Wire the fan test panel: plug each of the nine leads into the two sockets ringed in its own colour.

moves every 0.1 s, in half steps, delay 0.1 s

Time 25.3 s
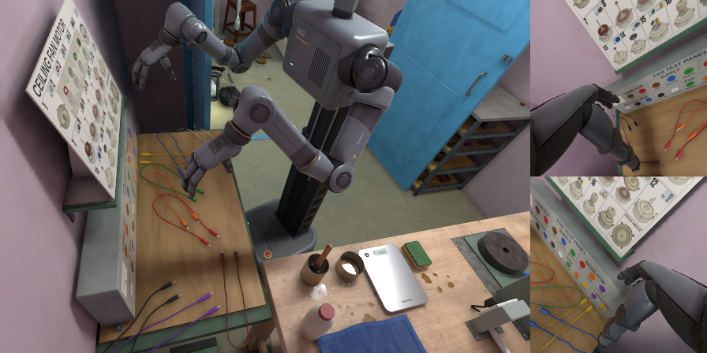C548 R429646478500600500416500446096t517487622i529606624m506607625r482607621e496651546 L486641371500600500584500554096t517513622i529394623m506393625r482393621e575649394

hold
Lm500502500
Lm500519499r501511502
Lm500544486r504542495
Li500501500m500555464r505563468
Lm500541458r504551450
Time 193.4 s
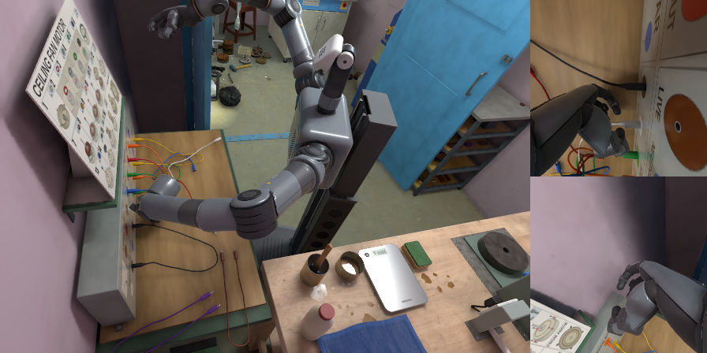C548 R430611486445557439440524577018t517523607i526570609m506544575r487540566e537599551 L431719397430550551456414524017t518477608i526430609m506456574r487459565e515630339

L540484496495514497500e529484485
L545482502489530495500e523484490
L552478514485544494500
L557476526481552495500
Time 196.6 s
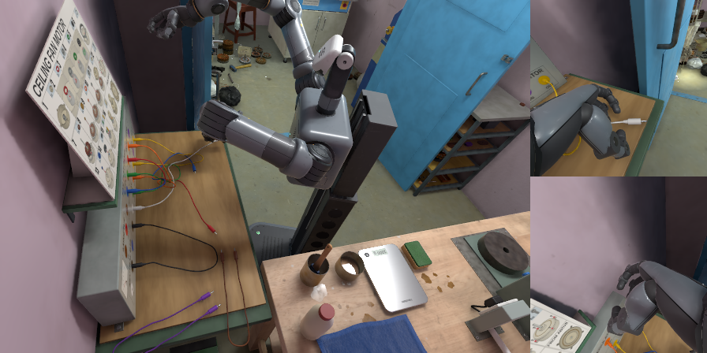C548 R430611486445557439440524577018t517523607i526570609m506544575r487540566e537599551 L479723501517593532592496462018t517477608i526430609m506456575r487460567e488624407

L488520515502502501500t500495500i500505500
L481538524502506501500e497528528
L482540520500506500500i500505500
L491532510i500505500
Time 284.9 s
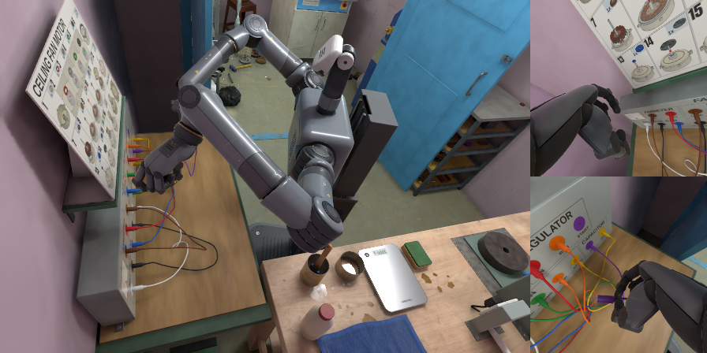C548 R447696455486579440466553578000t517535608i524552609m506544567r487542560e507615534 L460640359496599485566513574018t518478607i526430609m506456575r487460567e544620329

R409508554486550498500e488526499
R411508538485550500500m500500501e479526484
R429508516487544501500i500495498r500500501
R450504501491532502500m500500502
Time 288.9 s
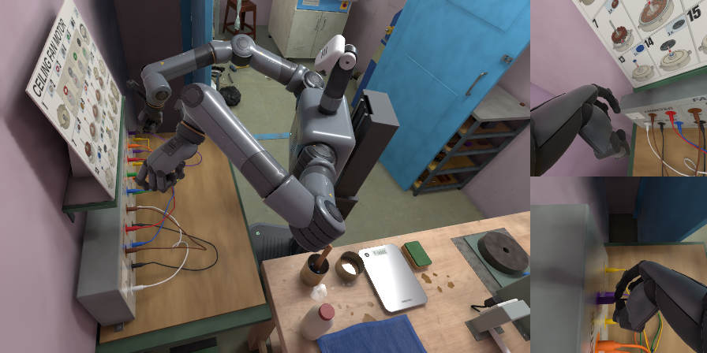C548 R410697463457573446511563577000t515537608i524552609m506545564r486543557e497628519 L461640360496599485566514574018t518478607i526430609m506456575r487460567e544620329

R488496497 L491506495
R497498497
R496498499 L494504498
hold
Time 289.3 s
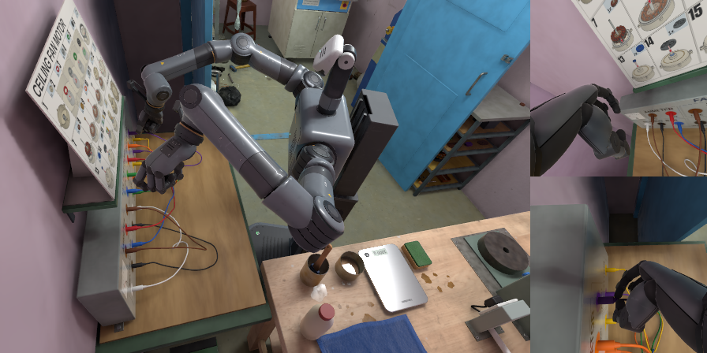C548 R411697463456572446511564576000t515537608i524552609m506545564r486543557e497626521 L460641359496599485566513574018t518478607i526430609m506456575r487460567e544620329

hold
hold
R498498499t503510495i499490494 L496500499
R502500501t502502498i500500497m500499503r500499503
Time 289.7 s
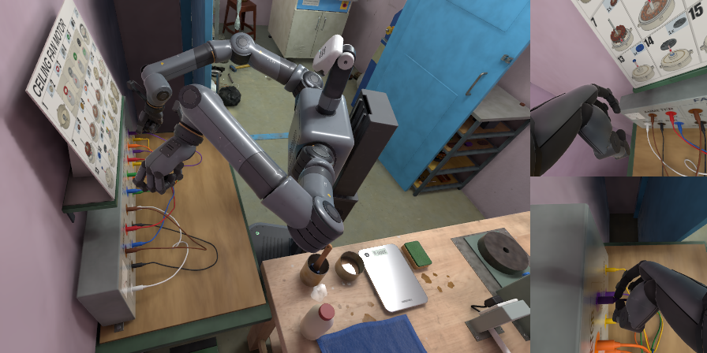C548 R411697463456572446511564576000t515537608i524552609m506545564r486543557e497626521 L460640359496599485566513574018t518478607i526430609m506456575r487460567e544620329

R504500501t502491499i501512499m500500506r500497507
R509498505t502487500i502518500m500498508r500499506
R518490511t501487501i502516501m500499508r500500506
R526482517502500501500m500500505r500500504
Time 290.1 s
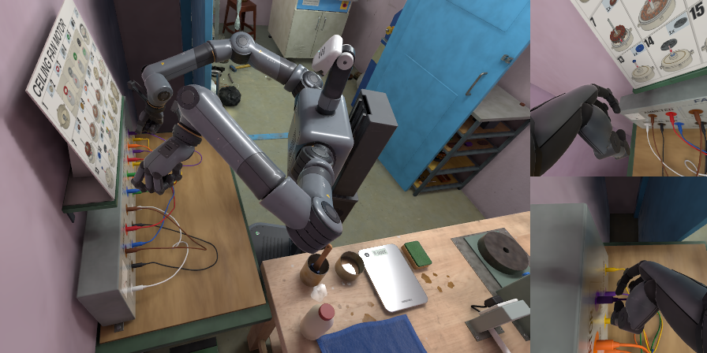C548 R412696464456572446510564576011t517527607i526566609m506543571r487541563e498625523 L460641359496599485566513574018t518478607i526430609m506456575r487460567e544620329

R534474519510496501500t500497500i500502500 L501500502
R543462518522492504500
R556444507531488506500e529432493 L502500499
R566430495539486508500
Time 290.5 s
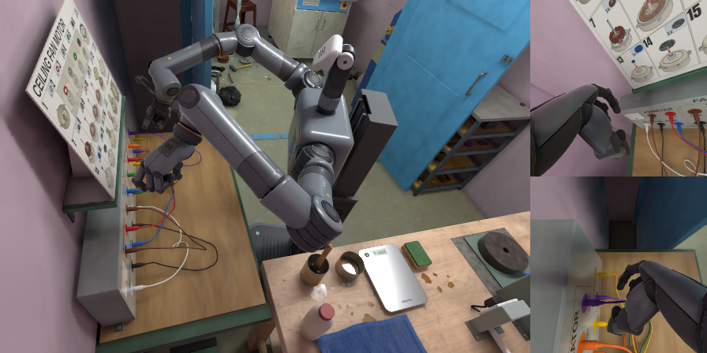C548 R420690468456576452506555583018t517522608i526570609m506544575r487541567e503615526 L460641360497599485566513574018t518478607i526430609m506456575r487460567e544621329

R566422478541484509500 L503498497
R562424463539484508500
R558428445535482509500
R554436436529480508500
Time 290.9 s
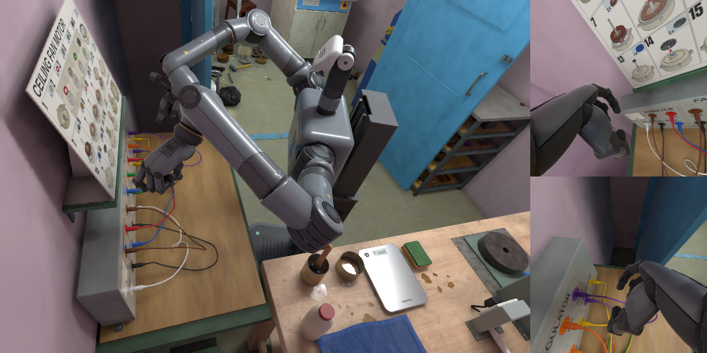C548 R434674463455584470492530595018t517522608i526570609m506544575r487541567e510601518 L460640359496599485566513574018t518478607i526430609m506456575r487460567e544621329

R559448433521476506500
R563462436512472501500
R549478457499474496500
R530492479490478491500
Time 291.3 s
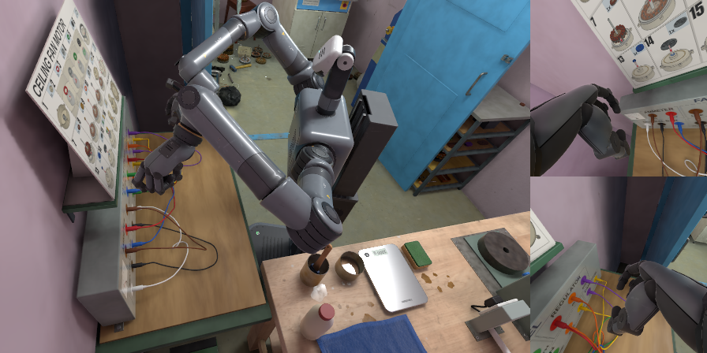C548 R447664449458586472473517595018t517522608i526570609m506544575r487541567e514595513 L460641359496599485566513574018t518478607i526430609m506456575r487460567e544621329

R512500495489486493500
hold
hold
hold
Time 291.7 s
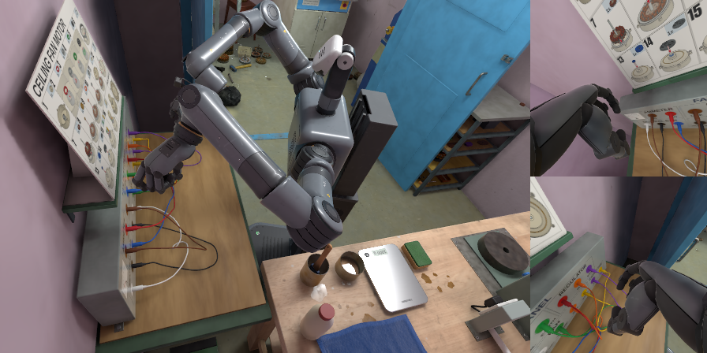C548 R449664448463586465466523591018t517522608i526570609m506544575r487541567e514595517 L460640359496599485566513574018t518478607i526430609m506456575r487460567e544621329

hold
hold
R499500504
R499500504
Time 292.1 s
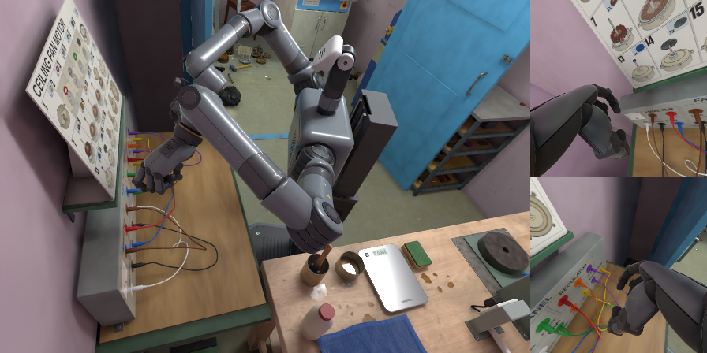C548 R449663448463586465466523591018t517522608i526570609m506544575r487541567e514595517 L460641359496599485566513574018t518478607i526430609m506456575r487460567e544621329

hold
hold
hold
hold
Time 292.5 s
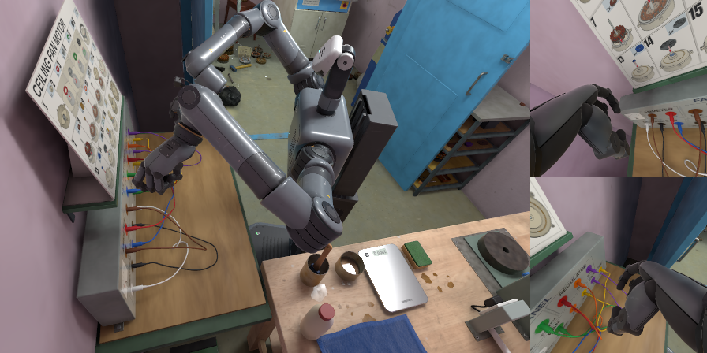C548 R449663448463586465466523591018t517522608i526570609m506544575r487541567e515595517 L460641359496599485566513574018t518478607i526430609m506456575r487460567e544621329

hold
hold
hold
hold
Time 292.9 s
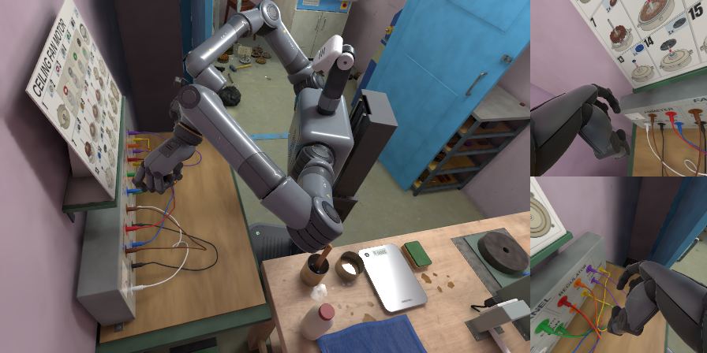C548 R449663448463586465466523591018t517522608i526570609m506544575r487541567e515595517 L460641359496599485566513574018t518478607i526430609m506456575r487460567e544621329

hold
hold
hold
hold
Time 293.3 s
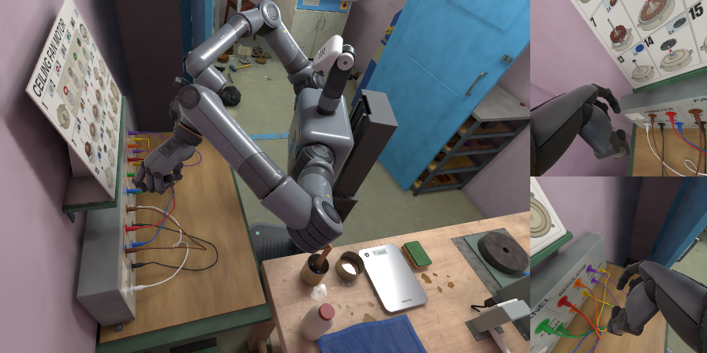C548 R449663448463586465466523591018t517522608i526570609m506544575r487541567e515595517 L460641359496599485566513574018t518478607i526430609m506456575r487460567e544621329

done
